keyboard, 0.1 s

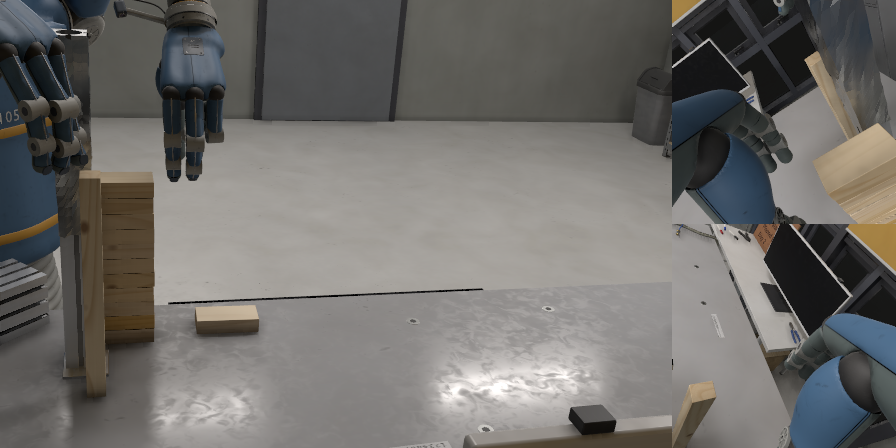R -390 349 1083, 0 100 0, 86 0 -51, 154, tips 26 -17 196, 37 167 198, 7 168 200, -22 168 194. L -231 464 1388, 1 100 0, -26 1 97, 79, tips 26 -23 198, 42 -127 200, 11 -127 200, -19 -65 106. Camera 1555, 3 38 93, 100 -8 0

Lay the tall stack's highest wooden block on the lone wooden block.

L> a17 r1 s5
